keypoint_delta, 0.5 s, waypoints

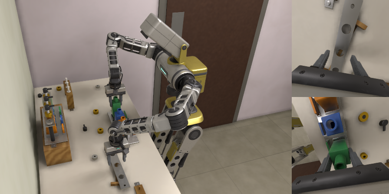R -144 1012 1421, 1 100 0, -95 1 -32, 48. L -107 1080 1028, -1 100 0, -93 0 -36, 66. Base. Camera 1983, 2 56 83, 100 -3 0

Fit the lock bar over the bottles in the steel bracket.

R501517500494499501504499504 L499526502532499513469499488
